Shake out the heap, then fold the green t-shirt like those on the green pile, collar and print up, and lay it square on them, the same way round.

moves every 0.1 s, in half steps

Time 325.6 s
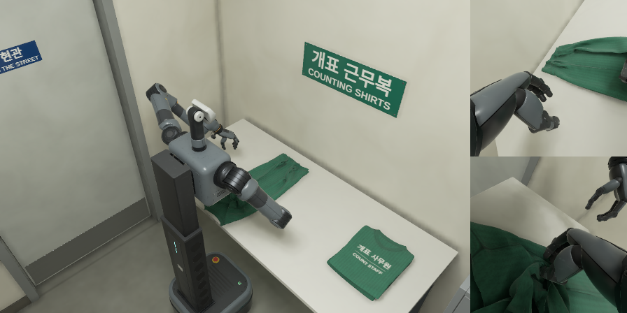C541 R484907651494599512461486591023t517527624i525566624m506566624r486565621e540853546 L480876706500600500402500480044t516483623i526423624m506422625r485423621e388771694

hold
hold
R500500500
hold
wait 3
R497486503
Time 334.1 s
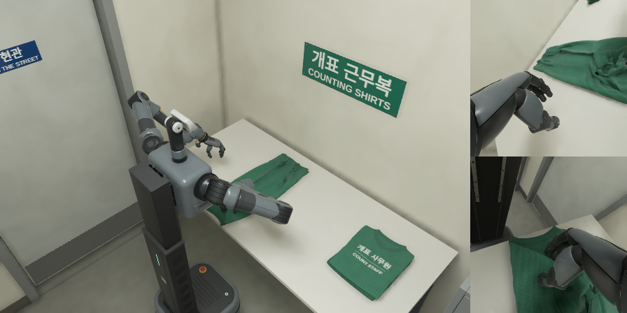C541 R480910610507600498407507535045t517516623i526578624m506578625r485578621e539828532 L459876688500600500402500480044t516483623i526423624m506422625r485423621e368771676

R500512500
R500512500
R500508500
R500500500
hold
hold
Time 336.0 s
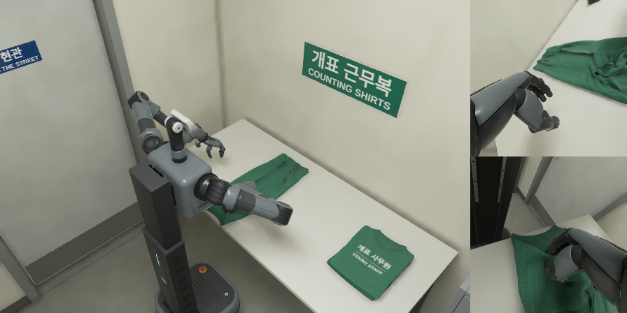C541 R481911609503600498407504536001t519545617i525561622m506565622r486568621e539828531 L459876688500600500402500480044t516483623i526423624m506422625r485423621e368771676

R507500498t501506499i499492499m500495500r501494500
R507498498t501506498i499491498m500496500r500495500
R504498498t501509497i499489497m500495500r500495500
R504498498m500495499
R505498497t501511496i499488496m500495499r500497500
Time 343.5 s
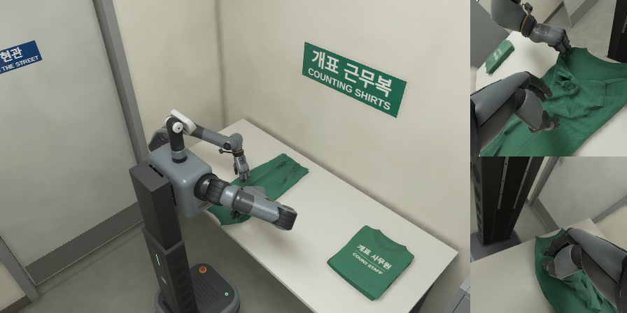C541 R491903592503600499407503535000t519546620i525560625m506558624r487553621e540814513 L493884649489598516453481586044t516483623i526423624m506422625r485423621e405818688

L510496468508544500500e551482500
L507496474507536501500e544482499
L506498481507528501500e534486498
L504498487506520500500e527488497
L502498491503514500500
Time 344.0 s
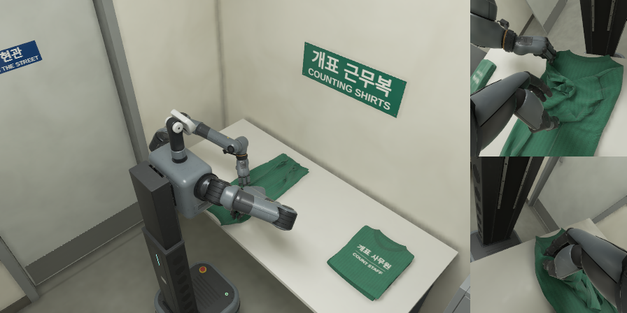C541 R491903592503600499407503535000t519546620i525560625m506558624r487553621e540814513 L495884643495597525482474595044t516483623i526423624m506422625r485423621e415813688

L500498497
hold
hold
hold
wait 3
L497500500
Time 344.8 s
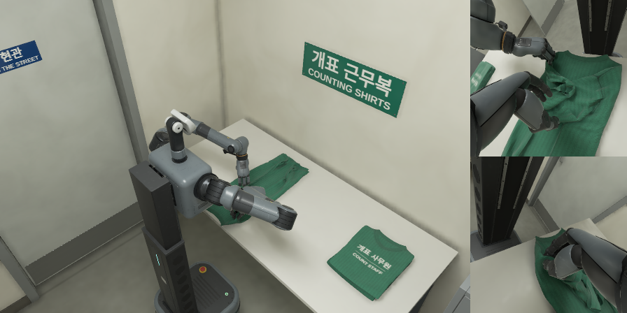C541 R491903592503600499407503535000t519546620i525560625m506558624r487553621e540814513 L495884643496597526484474595044t516483623i526423624m506422625r485423621e416813688

hold
hold
L501502499t501501500r500499500
L503504494t501503500i500498500m500498500r500498500
L502508489i500497500m500497500r500497500
L502516483t500506500i501494500m500494500r499494500
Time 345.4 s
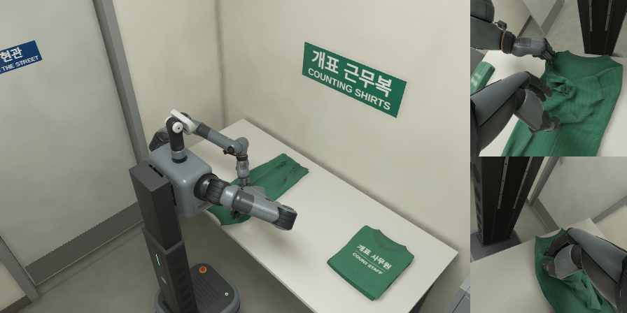C541 R491903592503600499407503535000t519546620i525560625m506558624r487553621e540814513 L495884642496597526484474595048t517485623i526421624m506421625r485421621e417814687

L502522477t500502500i500498500m500498500r500498500
L504528474t500507500i501494500m500494500r499494500
L504532474t500502500i500499500m500498500r500498500
L503534479t500507500i501493500m500493500r499493500
L503536481t500511500i501490500m500490500r499490500
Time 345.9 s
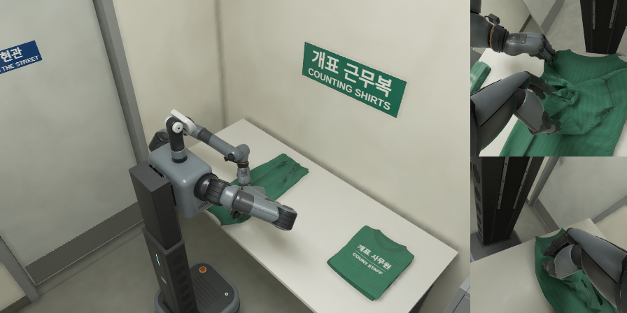C541 R491903592503600499407503535000t519546620i525560625m506558624r487553621e540814513 L496892636496597526484474595060t517491623i527415624m506414625r484414621e420819685

L499534486
L499530489500502500500
L500524494t500502500
L500518497m500499500
hold
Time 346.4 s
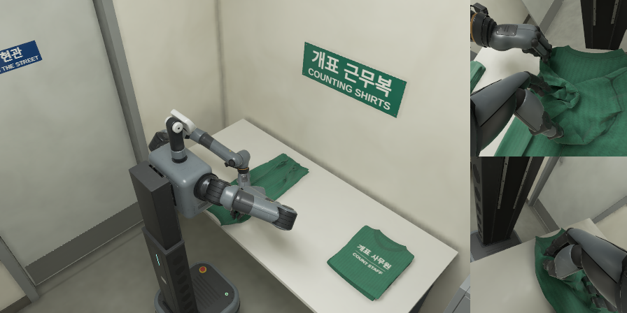C541 R491903592503600499407503535000t519546620i525560625m506558624r487553621e540814513 L496900633496597526485474595080t517502623i528406624m506405625r483405621e421823683

L500502500
hold
hold
L497504497
L496510496
L494516495
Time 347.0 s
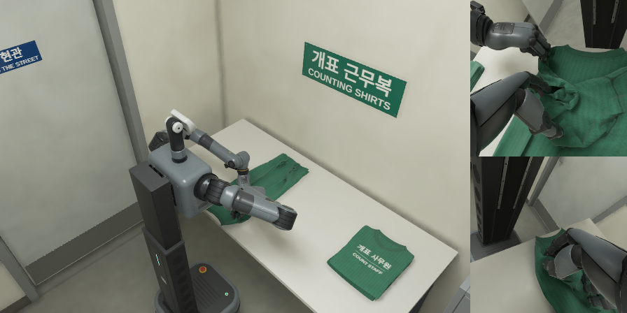C541 R491903592503600499407503535000t519546620i525560625m506558624r487553621e540814513 L496901633496597526485474595080t517502623i528406624m506405625r483405621e421823683

L494520495500498500500
L496518499
L496514504
L492510515
L491506525
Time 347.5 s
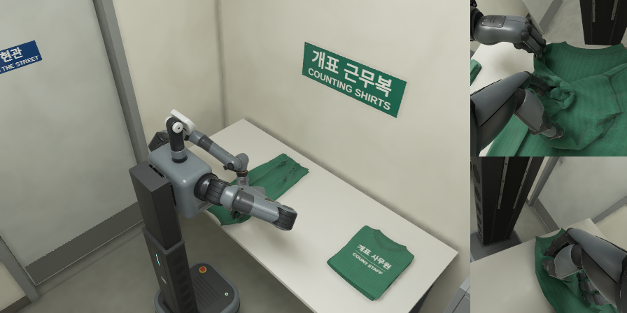C541 R491903592503600499407503535000t519546620i525560625m506558624r487553621e540814513 L494905635496597525484474595080t517502623i528406624m506405625r483405621e420825683

L490502529
L492500527
L492498527
L493498526
L493500526
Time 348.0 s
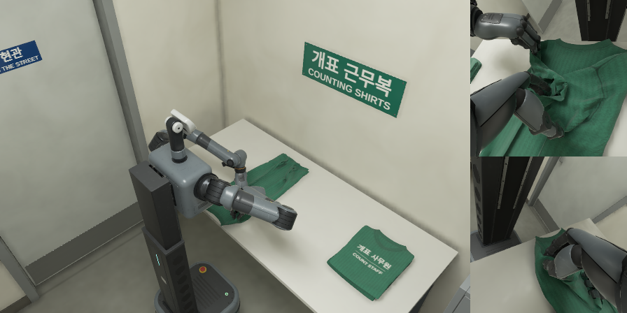C541 R491903592503600499407503535000t519546620i525560625m506558624r487553621e540814513 L492905642496597525484474595080t517502623i528406624m506405625r483405621e416824684

L493500529e491488508
L492500527e491486508
L493500526
L493500526
L493500526
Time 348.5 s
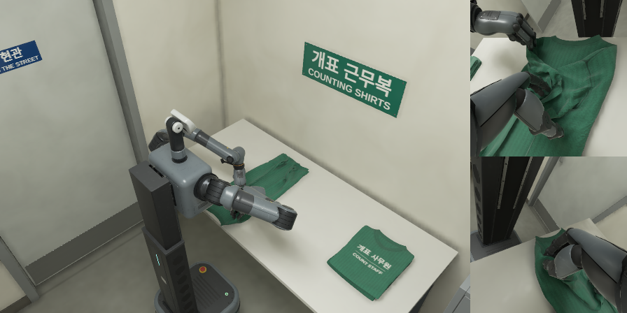C541 R491903592503600499407503535000t519546620i525560625m506558624r487553621e540814513 L490905649496597525484474595080t517502623i528406624m506405625r483405621e413821686

L493500526
L494500522
L497500516
L498500511
hold
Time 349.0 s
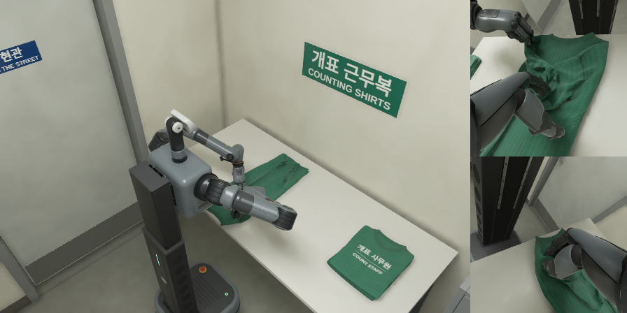C541 R491903592503600499407503535000t519546620i525560625m506558624r487553621e540814513 L489905654496597525484474595080t517502623i528406624m506405625r483405621e411820687

hold
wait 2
R497500500 L497500503
R496502499500498500500 L496500507
R493504499 L493498510
R490504502500498503500 L492498515
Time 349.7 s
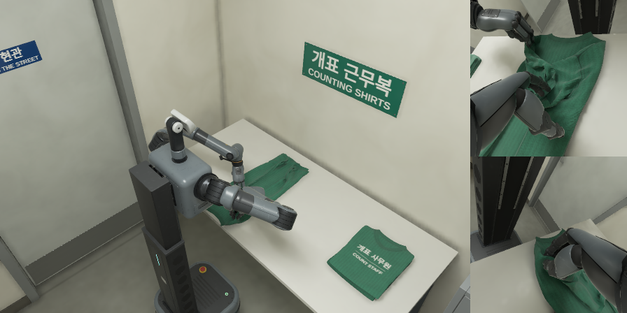C541 R491904592503600499406503535000t519546620i525560625m506558624r487553621e540815514 L488905655496597525484474595080t517502623i528406624m506405625r483405621e410820687

R489506503500498503500 L490498518
R489508503502496504500 L488496519
R489510503502496507500 L487494518
R489510503502496507500 L487494518
R489512503502496510500 L488492519
